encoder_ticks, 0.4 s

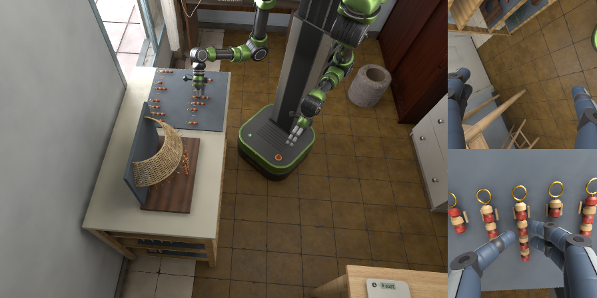R joints 22 -6 116 35 -89 124, 447 -299 39, 1 1 -100, -76 -64 -1, 18, tips 0 -18 146, 12 17 147, -12 17 147. L joints 8 -34 134 0 -108 0, 300 252 22, 52 7 -85, -84 -11 -53, 126, tips 0 75 145, 12 -74 147, -12 -74 146. Torso joints 595. Base. Camera 1151 572 1340, -36 -35 -86, -70 71 0
2298,1984,3363,2447,1041,3457,18,0,-18,146,12,17,147,-12,17,147,2142,1657,3578,2047,818,2043,126,0,75,145,12,-74,147,-12,-74,146,595,0,0,2048

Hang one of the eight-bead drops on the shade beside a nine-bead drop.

2298,1977,3344,2448,1064,3442,18,0,-18,146,12,17,147,-12,18,147,2142,1657,3578,2047,818,2043,126,0,75,145,12,-74,147,-12,-74,146,595,0,0,2048
